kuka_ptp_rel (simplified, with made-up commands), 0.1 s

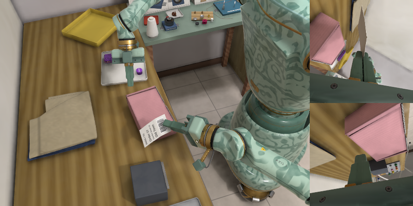R joints 98 38 -81 91 116 -71 -8, 625 -90 133, 15 55 -82, -97 25 -1, 0. L joints 46 62 -44 127 49 -22 128, 560 146 162, 66 -71 -23, 33 0 94, 0. Torso joints 151. Base. Camera 691 593 824, -14 -63 -77, -96 28 -6

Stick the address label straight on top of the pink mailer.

L: PTP_REL {A1 -2.29, A2 -6.15, A3 1.03, A4 0.78, A5 -4.75, A6 -5.16, A7 1.76}
L: GRIP(0.0)
